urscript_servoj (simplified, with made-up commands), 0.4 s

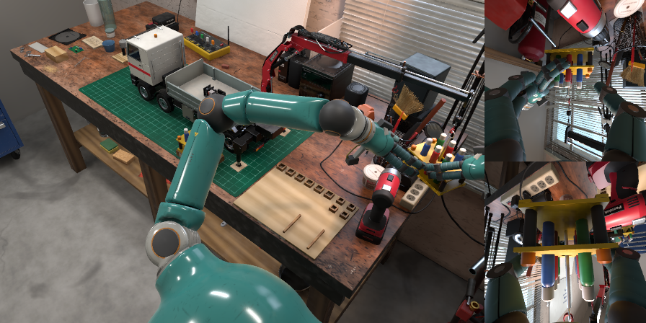R joints 122 82 -52 83 119 -72 -112, 634 -198 1064, 41 66 -63, -85 53 0, 72, tips 0 -45 145, 12 36 146, -12 51 146. L joints 154 50 -71 98 -95 65 140, 541 -114 1130, 61 -56 -56, 68 74 0, 90, tips 0 54 146, 12 -53 147, -12 -53 147. Torso joints 281. Base. Camera -227 -184 1735, 60 41 -69, 57 -82 0
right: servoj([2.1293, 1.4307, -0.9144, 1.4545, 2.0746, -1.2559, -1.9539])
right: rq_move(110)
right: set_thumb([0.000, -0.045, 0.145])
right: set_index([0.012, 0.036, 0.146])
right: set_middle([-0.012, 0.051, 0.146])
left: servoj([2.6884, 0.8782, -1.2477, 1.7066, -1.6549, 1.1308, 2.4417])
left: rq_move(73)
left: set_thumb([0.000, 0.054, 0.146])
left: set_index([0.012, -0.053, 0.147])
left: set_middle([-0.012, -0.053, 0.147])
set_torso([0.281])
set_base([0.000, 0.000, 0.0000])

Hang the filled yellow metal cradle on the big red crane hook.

right: servoj([2.1135, 1.4322, -0.9123, 1.4559, 2.0753, -1.2451, -1.9636])
right: rq_move(140)
right: set_thumb([0.000, -0.031, 0.144])
right: set_index([0.012, 0.027, 0.145])
right: set_middle([-0.012, 0.038, 0.146])
left: rq_move(72)
left: set_thumb([0.000, 0.055, 0.146])
set_base([0.000, 0.000, -0.0001])
